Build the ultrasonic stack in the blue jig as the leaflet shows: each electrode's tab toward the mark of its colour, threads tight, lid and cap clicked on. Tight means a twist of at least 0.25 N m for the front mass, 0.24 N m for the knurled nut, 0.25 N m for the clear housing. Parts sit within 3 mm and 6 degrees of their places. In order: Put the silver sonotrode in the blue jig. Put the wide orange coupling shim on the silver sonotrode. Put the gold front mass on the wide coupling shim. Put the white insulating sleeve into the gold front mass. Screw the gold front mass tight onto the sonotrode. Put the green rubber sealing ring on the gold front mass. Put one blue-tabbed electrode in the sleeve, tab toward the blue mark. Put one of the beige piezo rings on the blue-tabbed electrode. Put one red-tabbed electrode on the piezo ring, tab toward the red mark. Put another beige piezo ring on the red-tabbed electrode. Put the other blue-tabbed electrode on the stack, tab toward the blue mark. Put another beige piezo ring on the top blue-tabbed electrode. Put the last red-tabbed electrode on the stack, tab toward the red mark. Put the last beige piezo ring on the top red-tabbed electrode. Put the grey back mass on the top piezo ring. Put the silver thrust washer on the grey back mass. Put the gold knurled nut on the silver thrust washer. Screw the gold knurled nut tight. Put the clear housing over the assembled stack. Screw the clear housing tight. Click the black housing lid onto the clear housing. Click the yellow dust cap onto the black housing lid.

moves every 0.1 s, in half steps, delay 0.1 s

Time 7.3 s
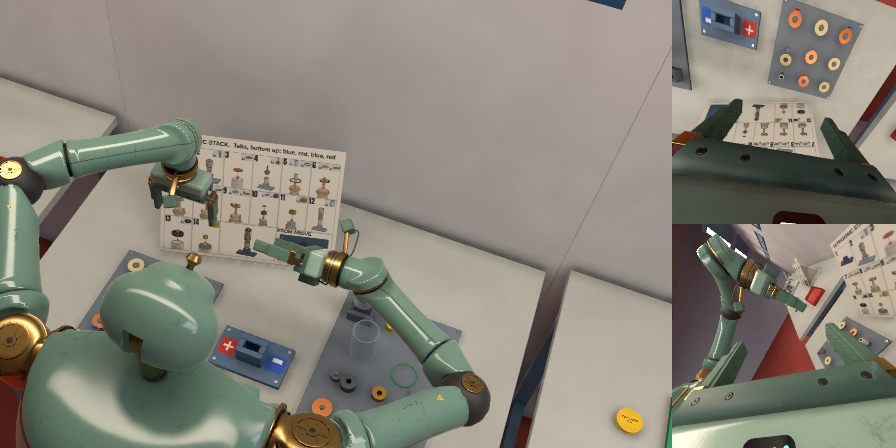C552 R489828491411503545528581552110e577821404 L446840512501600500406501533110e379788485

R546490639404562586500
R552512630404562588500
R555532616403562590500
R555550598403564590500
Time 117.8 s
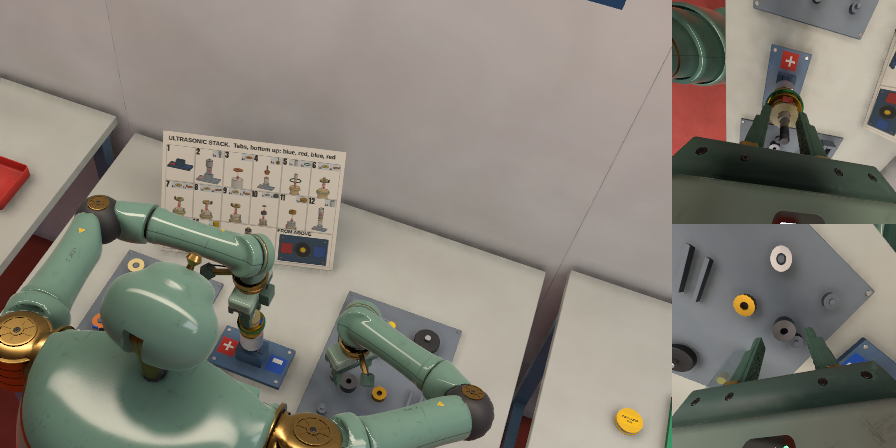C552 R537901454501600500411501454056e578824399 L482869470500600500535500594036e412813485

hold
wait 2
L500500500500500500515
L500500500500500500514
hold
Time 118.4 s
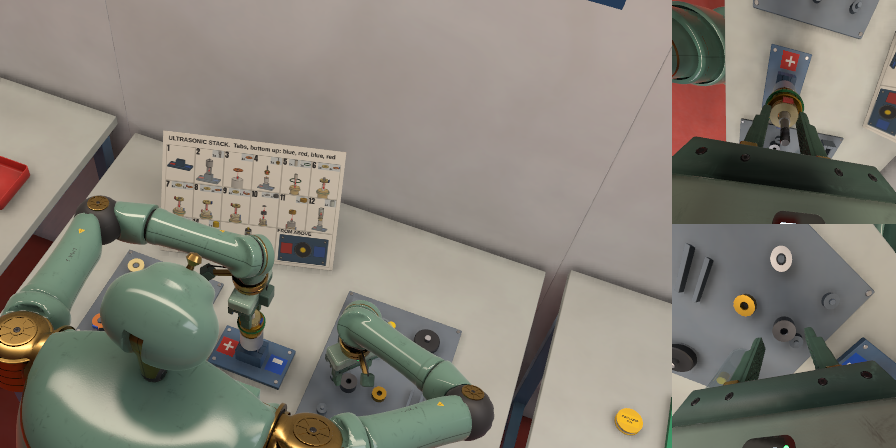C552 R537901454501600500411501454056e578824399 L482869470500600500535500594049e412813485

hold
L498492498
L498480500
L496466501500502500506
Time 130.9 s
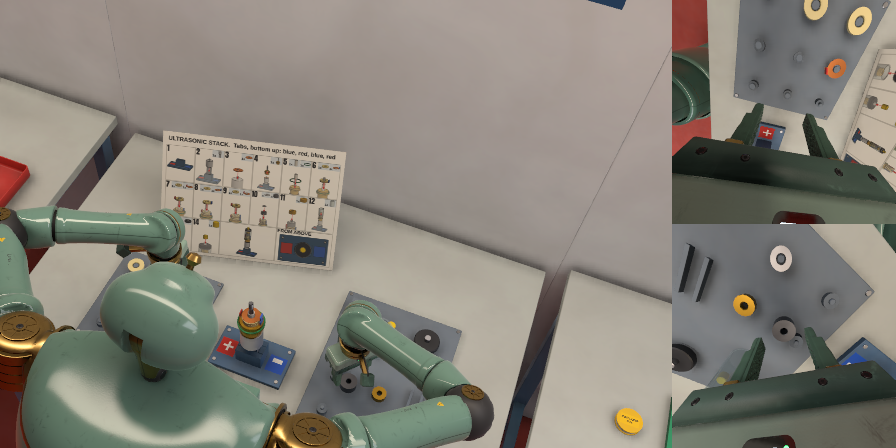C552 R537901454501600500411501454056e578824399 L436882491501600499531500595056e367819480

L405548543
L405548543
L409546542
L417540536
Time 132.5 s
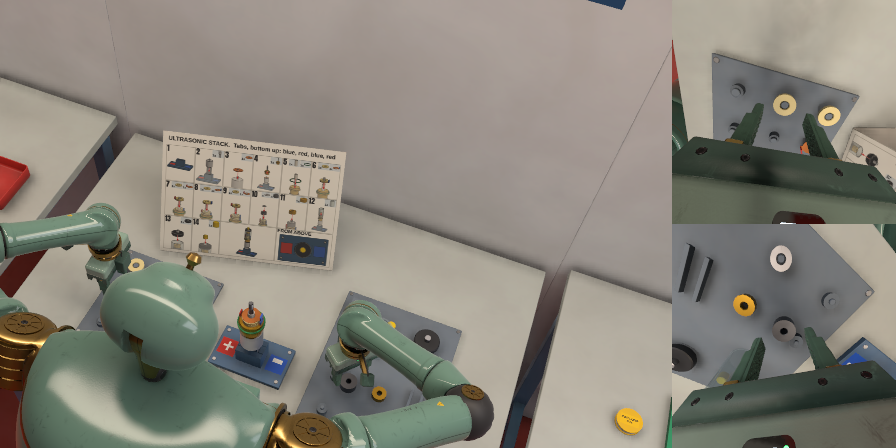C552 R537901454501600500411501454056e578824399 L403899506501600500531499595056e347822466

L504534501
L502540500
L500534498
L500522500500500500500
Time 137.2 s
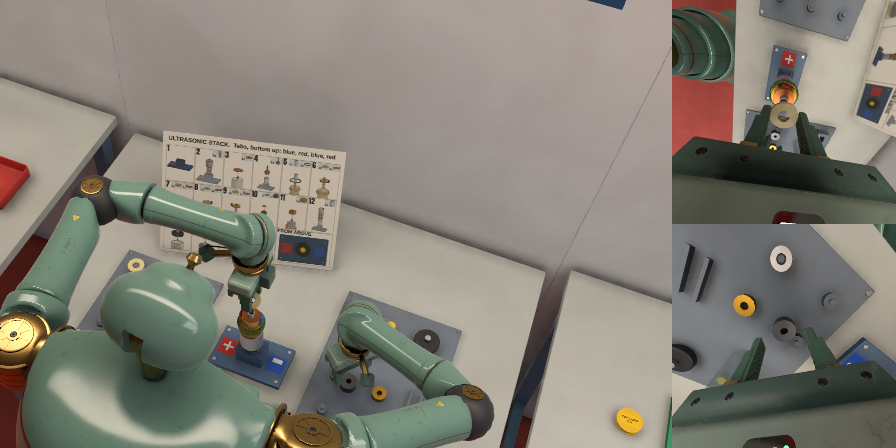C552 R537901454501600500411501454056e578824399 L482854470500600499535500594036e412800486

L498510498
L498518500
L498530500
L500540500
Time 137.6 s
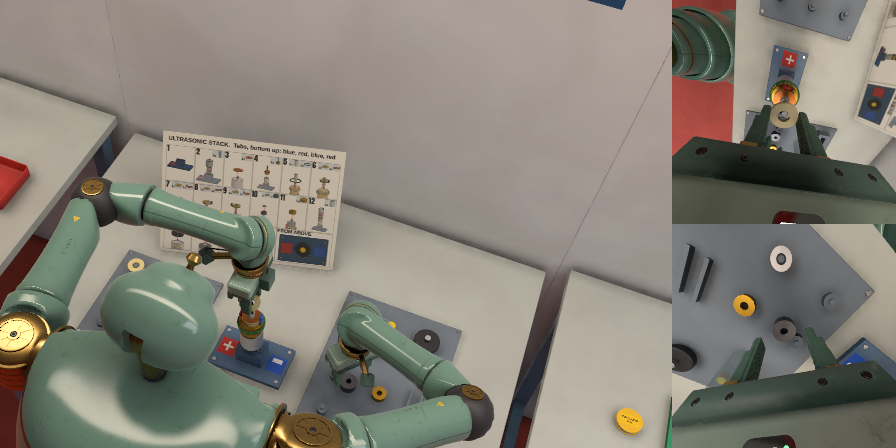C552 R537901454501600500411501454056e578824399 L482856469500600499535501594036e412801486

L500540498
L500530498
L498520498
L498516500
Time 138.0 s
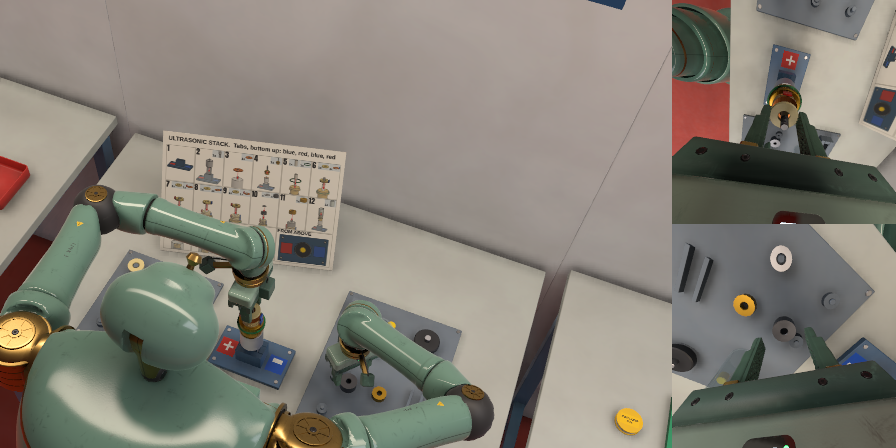C552 R537901454501600500411501454056e578824399 L482864469500600499535501594036e412807486

L500514500
L500512500
L500506498
hold
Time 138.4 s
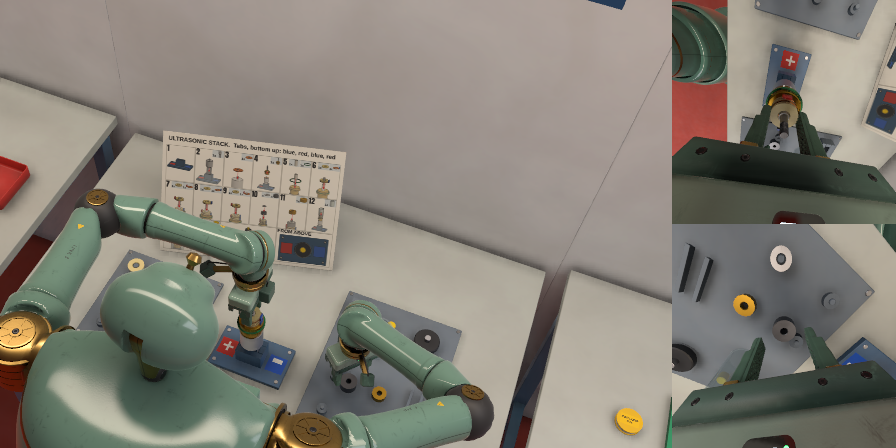C552 R537901454501600500411501454056e578824399 L482867470500600499535500594036e412809485

hold
hold
hold
L498500500500500500514
hold
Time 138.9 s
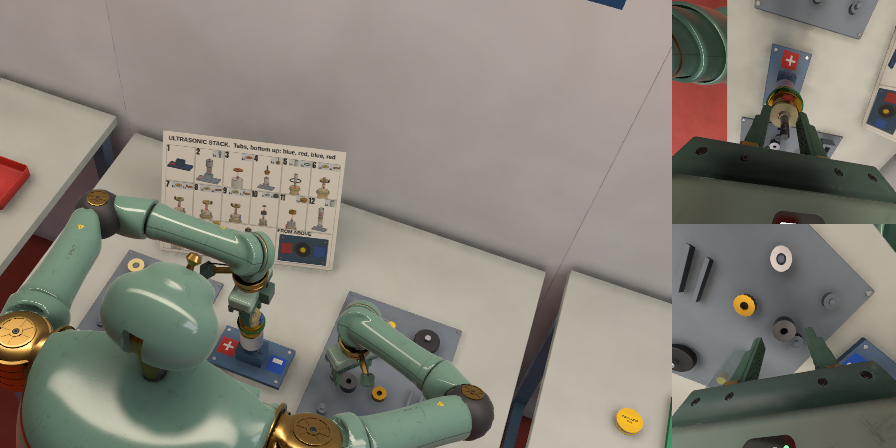C552 R537901454501600500411501454056e578824399 L482867469500600499535500594036e412809485

hold
hold
L500492498
L500482498
L500462502
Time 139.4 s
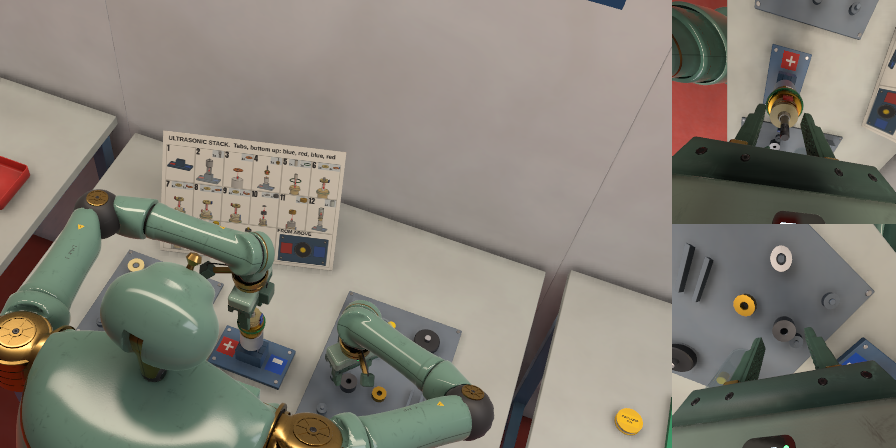C552 R537901454501600500411501454056e578824399 L482867469500600499535501594050e412809485

L495438505502496500500e495462503
L487432512500486500506e485454505
L475446521500474500500
L460478536500458500500
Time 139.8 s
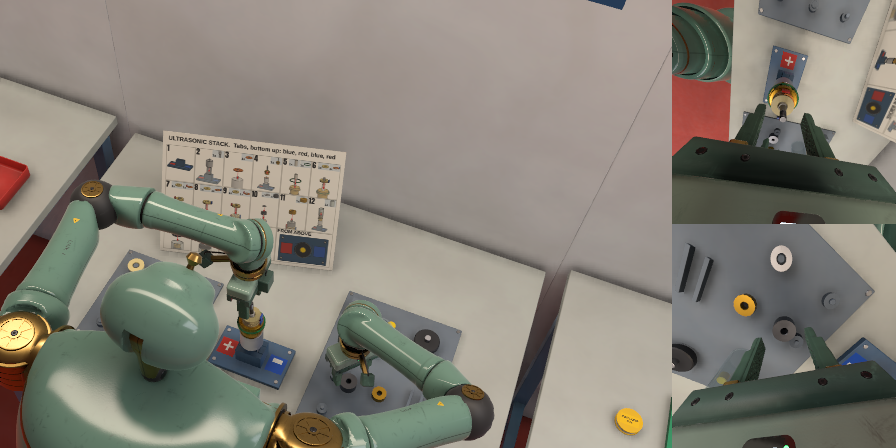C552 R537901454501600500411501454056e578824399 L481856470501600500531500595054e410802486

R500498500 L447512548500442500500
L439540557500432500500
L434558560500430500500
L432566561500428500500
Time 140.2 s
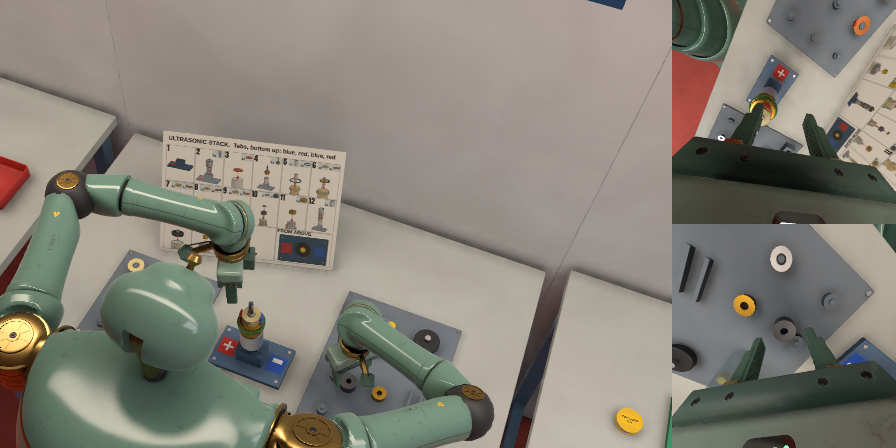C552 R537901454501600500411501454056e578824399 L471857480501600500493500600056e399799487

L432568561500428500500
L432566561500428500500
L434566560500428500500
L434566560500426500500
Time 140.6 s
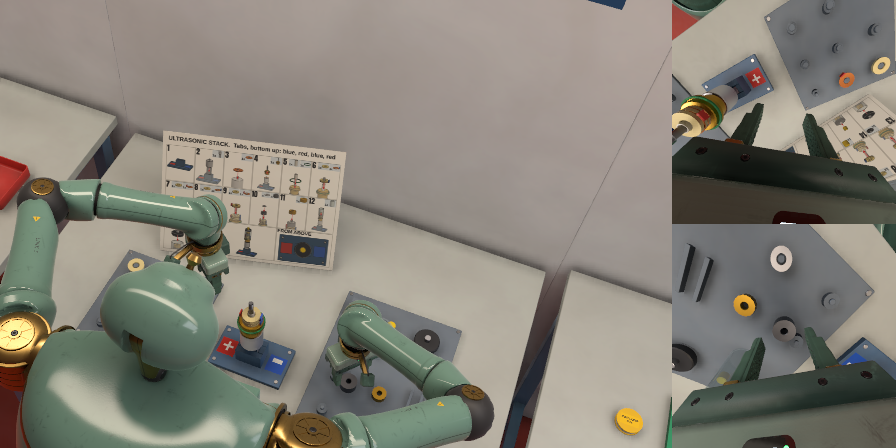C552 R537901454501600500411501454056e578824399 L457871493501600500444501583056e386805487

L432568561500426500500
L432566561500428500500
L432566559500428500500
L437562556502432500500
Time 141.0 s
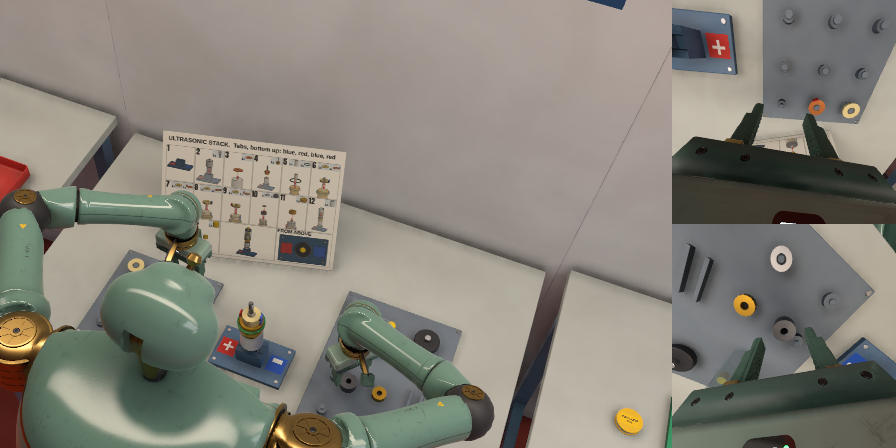C552 R537901454501600500411501454056e578824399 L443885506501600499409501542056e377811484

L442556551502440500500
L455544539500452500500
L470528526500468500500
L485514513502482500500
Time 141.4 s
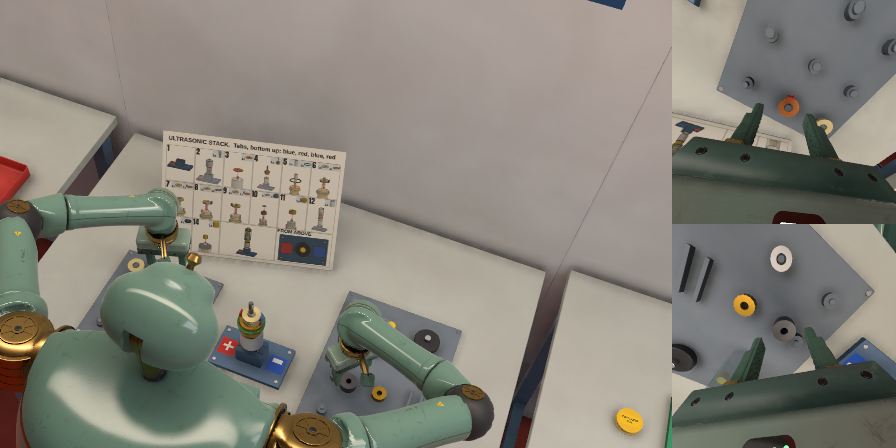C552 R537901454501600500411501454056e578824399 L431897516501600499400501499056e373816482

L495504505
L500500500
hold
hold
hold
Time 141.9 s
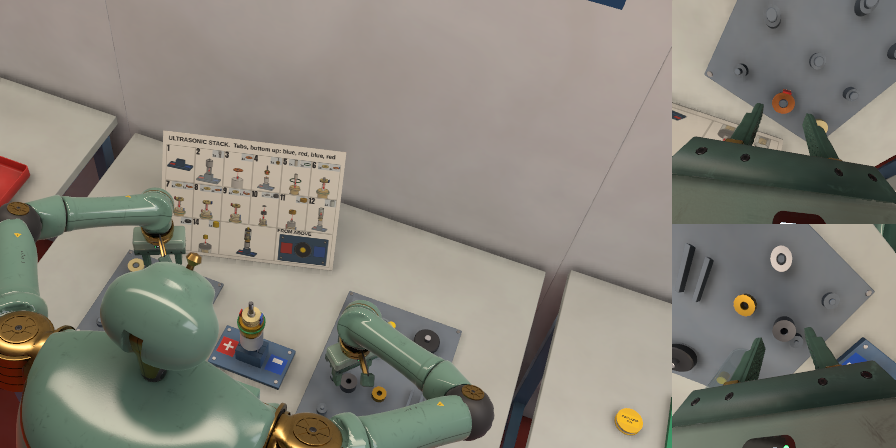C552 R537901454501600500411501454056e578824399 L429899518501600500400501491056e373817482

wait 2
L500510498
L502522498
L500536500
L500540500
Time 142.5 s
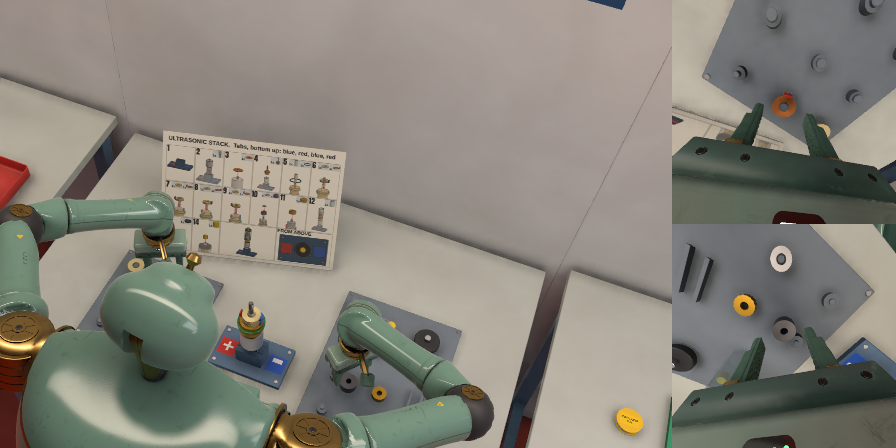C552 R537901454501600500411501454056e578824399 L430902518501600500400501491056e373818482

L500536498
L500522498
L500510500
L500502500
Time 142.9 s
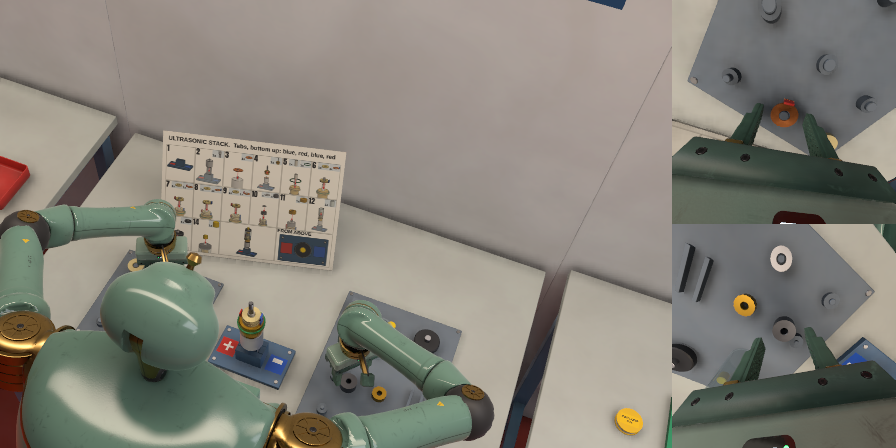C552 R537901454501600500411501454056e578824399 L430909518501600500400501491056e375823482

hold
L498500498500500500477
hold
hold
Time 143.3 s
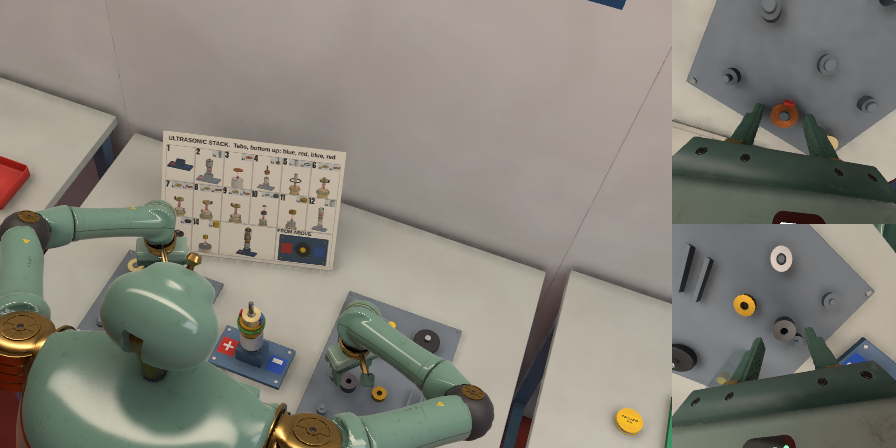C552 R537901454501600500411501454056e578824399 L430909518501600500400501491043e376823482

L500498500
hold
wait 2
L500486500
L500470498
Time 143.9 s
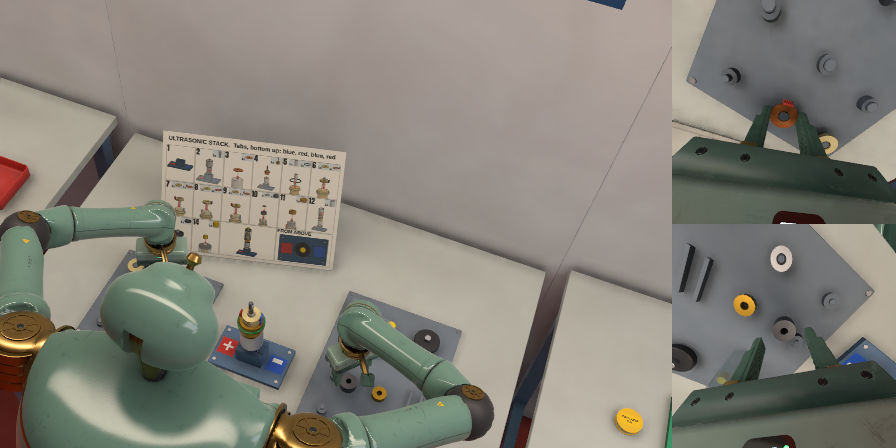C552 R537901454501600500411501454056e578824399 L430909518501600500400501491036e376823482

L505446495500508500500
L515430485500518500500
L536422467500538500500
L555426450500558500500
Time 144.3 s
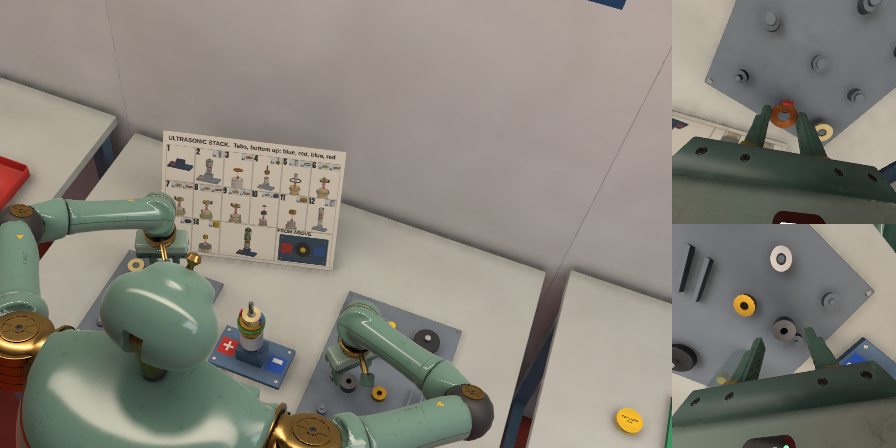C552 R537901454501600500411501454056e578824399 L431899517501600500400501497036e373818482

L568428439498572500500
L571430435498576500500
L571430433500576500500
L572430431500576500500
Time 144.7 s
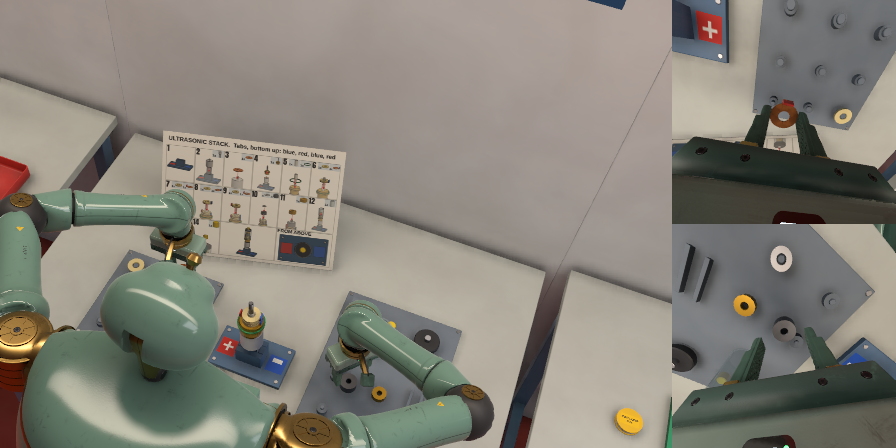C552 R537901454501600500411501454056e578824399 L444884505501600500410501543036e376812484

L572430431500576502500
L569430433500576502500
L569430435500576500500
L569430433498576500500
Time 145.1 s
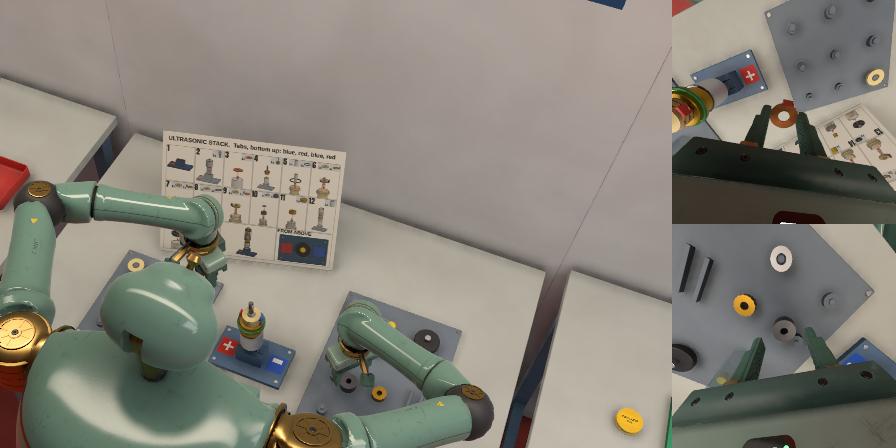C552 R537901454501600500411501454056e578824399 L458870491501600500445500584036e387805487

L571430433498576500500
L569432435500574500500
L561440441500566500500
L552452450500556500500
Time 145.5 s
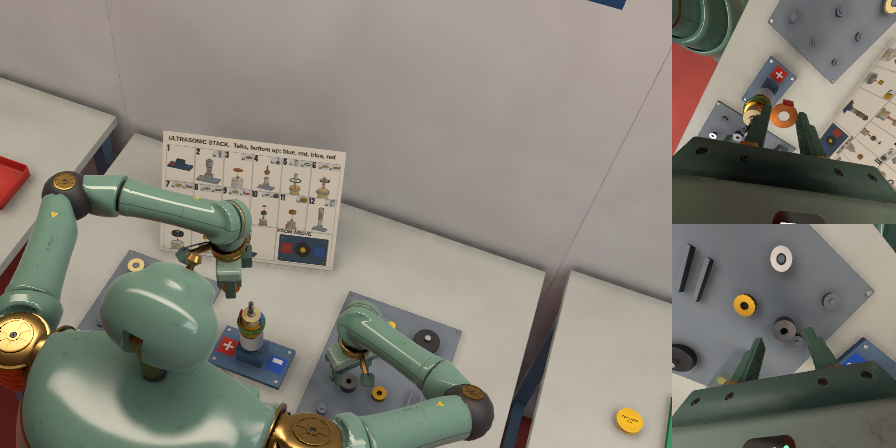C552 R537901454501600500411501454056e578824399 L473856478501600500497500600036e401798487

L537478463500540500500
L523504476500526500500
L510522490
L503526497
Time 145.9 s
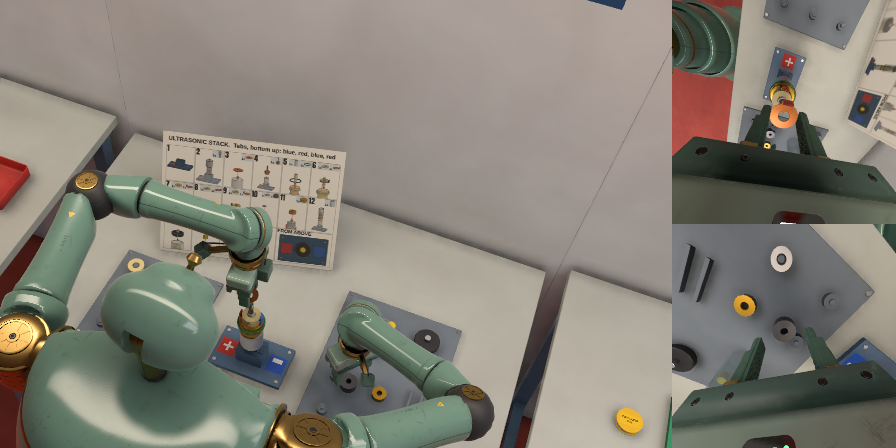C552 R537901454501600500411501454056e578824399 L481850470500600500529500596036e411796486

L498518498
hold
L500500500
hold
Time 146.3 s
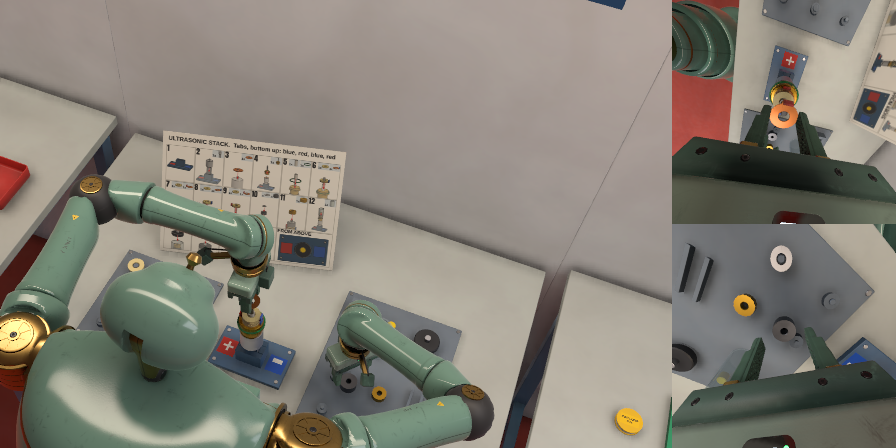C552 R537901454501600500411501454056e578824399 L481854470500600500530500595036e411799486

hold
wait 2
L498508500500502500500
L498518500
L498532498
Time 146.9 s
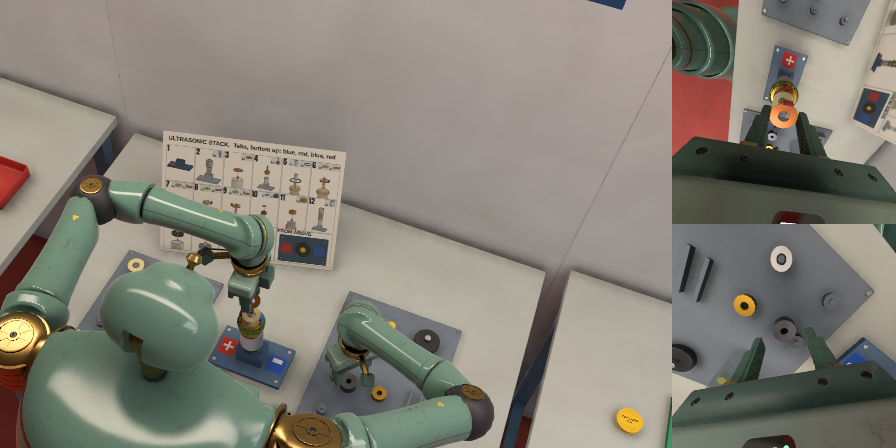C552 R537901454501600500411501454056e578824399 L482855470500600500530500595036e411800486

L500540498
L500536498e500536498
L498524500e500526498
L498512500
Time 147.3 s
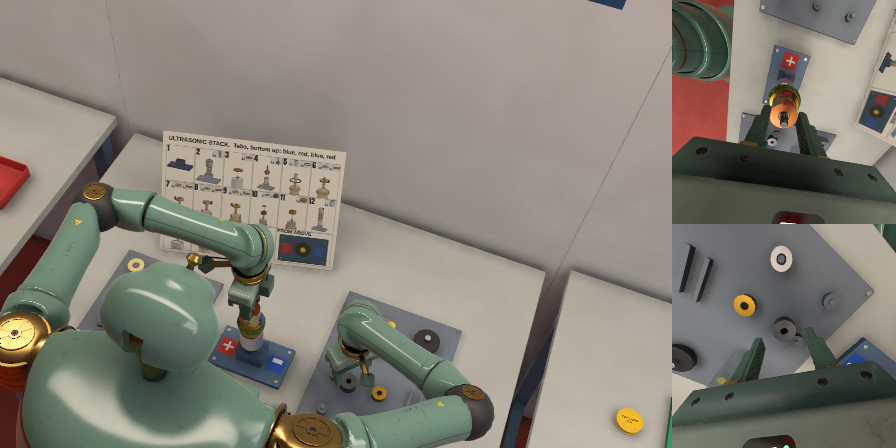C552 R537901454501600500411501454056e578824399 L482862470500600500531500595036e412806486

hold
hold
L500498498
hold
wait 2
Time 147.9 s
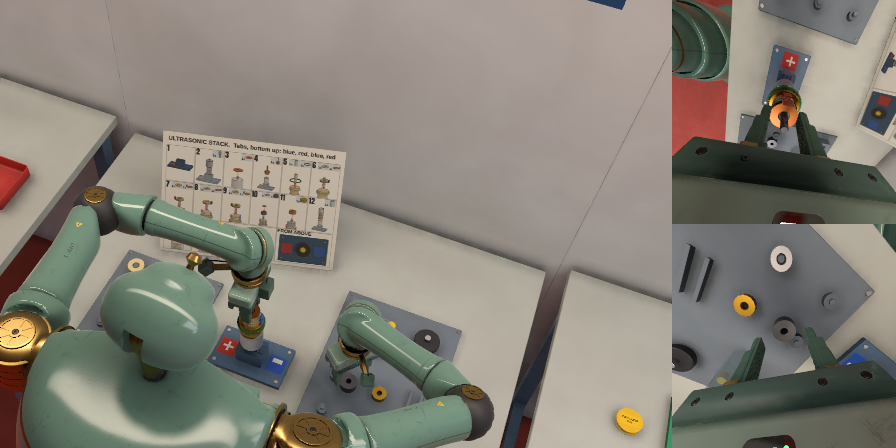C552 R537901454501600500411501454056e578824399 L482864470500600500531500595036e411807486

L500504500
L500508500
L498510498
L498508498
hold
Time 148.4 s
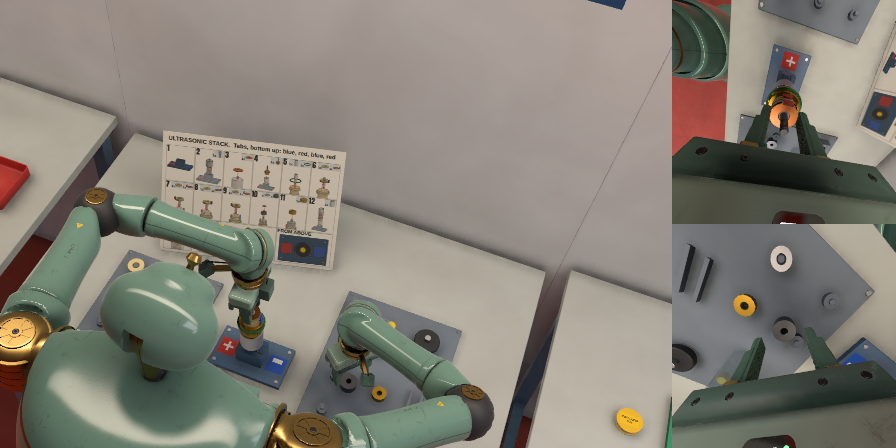C552 R537901454501600500411501454056e578824399 L482865470500600500531500595036e411808486

L500502500
hold
hold
hold
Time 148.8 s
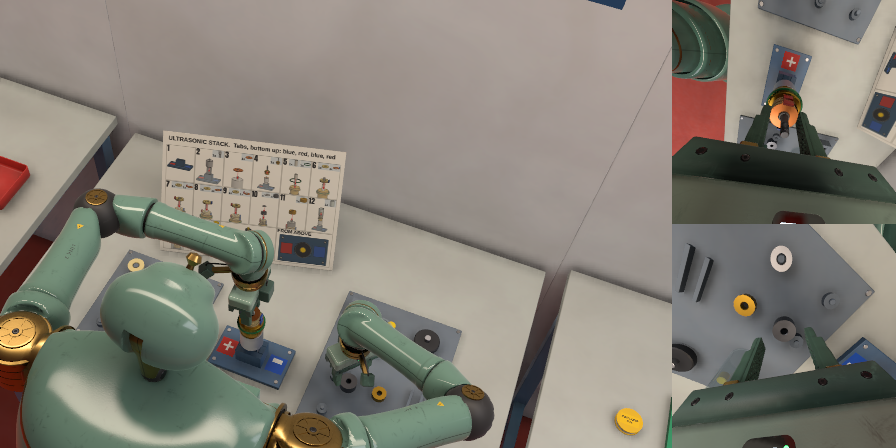C552 R537901454501600500411501454056e578824399 L482866470500600500531500595036e411809485

L498498500500500500514
hold
hold
hold
L500492498
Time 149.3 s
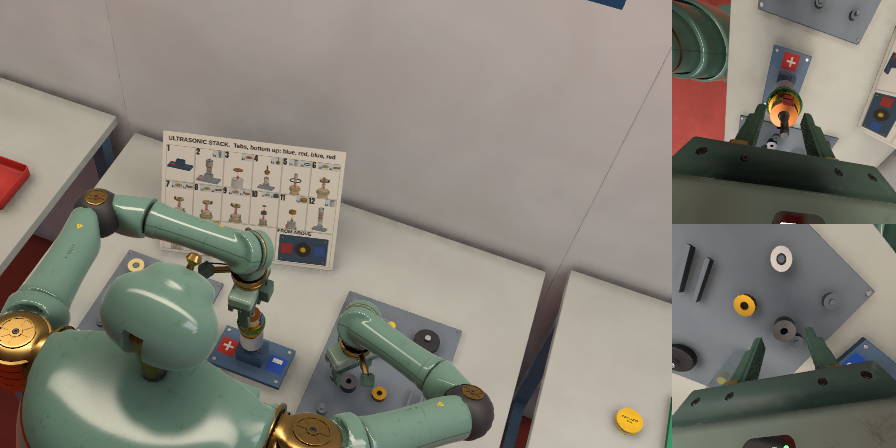C552 R537901454501600500411501454056e578824399 L481866470500600500531500595050e411809486

L500480498
L495468503500500500506
L488460510
L473472521
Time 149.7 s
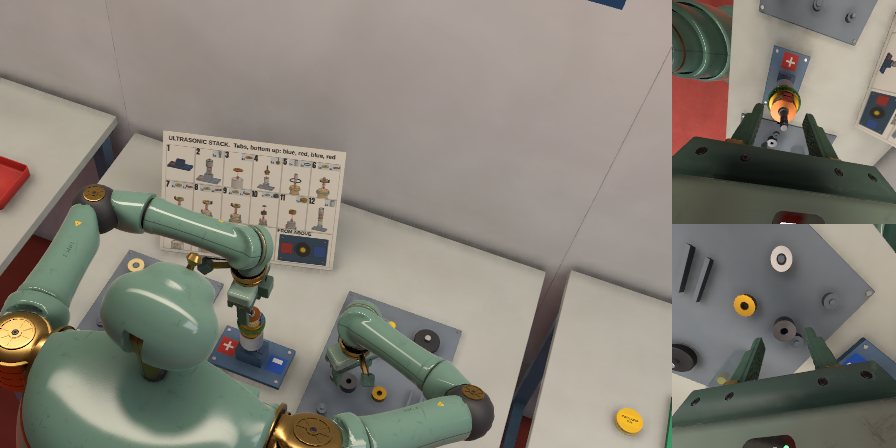C552 R537901454501600500411501454056e578824399 L481861470500600500531500595056e411806486

L456500534
L437528548
L422544559
L415548566
